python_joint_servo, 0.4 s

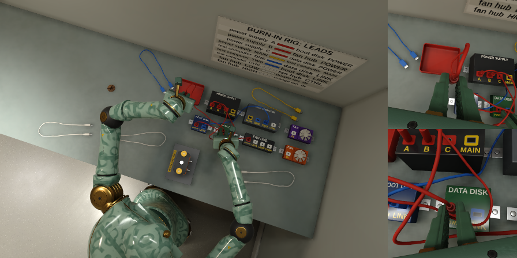R joints 114 -1 -101 62 107 -58 34, 670 122 73, 40 43 -81, 74 -68 0, 11. L joints 121 47 -69 92 121 -139 114, 619 330 276, 51 24 -82, 42 -91 0, 11. Torso joints 192. Base. Camera 418 67 1272, 13 13 -98, 74 -67 1
right.servo_j([1.995, -0.015, -1.755, 1.085, 1.872, -1.018, 0.597])
right.gripper.move(0.011)
left.servo_j([2.111, 0.817, -1.201, 1.611, 2.118, -2.429, 1.991])
left.gripper.move(0.011)
torso.move(0.192)
base.move(0.000, 0.000, 0.000)

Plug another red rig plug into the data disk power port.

right.servo_j([1.976, -0.020, -1.762, 1.082, 1.847, -0.998, 0.599])
right.gripper.move(0.000)
left.gripper.move(0.000)
